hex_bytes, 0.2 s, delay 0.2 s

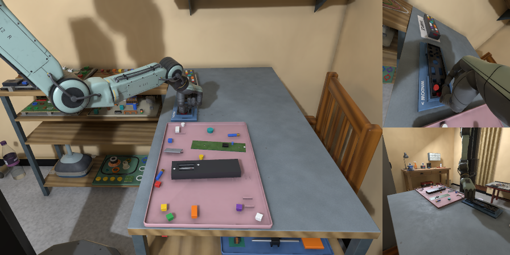R -28 532 1003, -1 100 4, 58 -2 81, 0, tips 22 41 129, 25 68 131, 8 52 83, -14 49 74. Camera 1359, -2 52 85, 100 3 0

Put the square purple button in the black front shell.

800800800800800800F0B7FF7E38017F383A80080080082B8007F982E
